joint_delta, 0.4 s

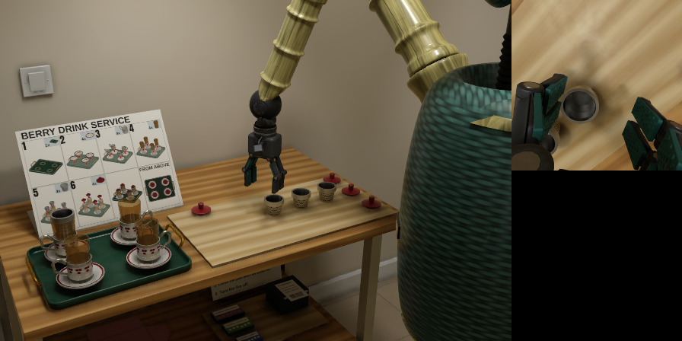R joints 149 26 -22 121 -23 -21 -81, 545 -515 113, 1 0 -100, 94 -35 1, 77. Torso joints 635. Base. Camera 269 997 809, 18 -90 -39, -98 -19 0

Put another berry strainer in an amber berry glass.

R495513479510487522491500 B500500500
